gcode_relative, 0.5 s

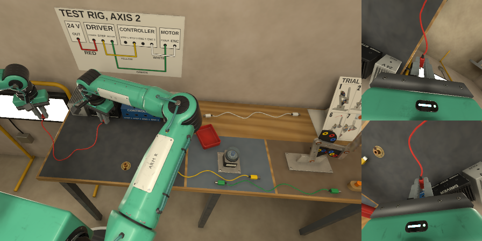R 563 38 122, -1 -1 -100, 22 98 -1, 12. L 513 293 123, -1 1 -100, -53 85 1, 12. Base. Camera 72 -379 863, 61 11 -79, 24 -97 4

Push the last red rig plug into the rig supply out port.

T1 G91 G1 X16.9 Y80.2 Z-61.9 A0.2 B-0.2 C19.1 S0.0
T2 G91 G1 X2.8 Y15.8 Z-42.1 A-0.2 B0.2 C-18.0 S6.2
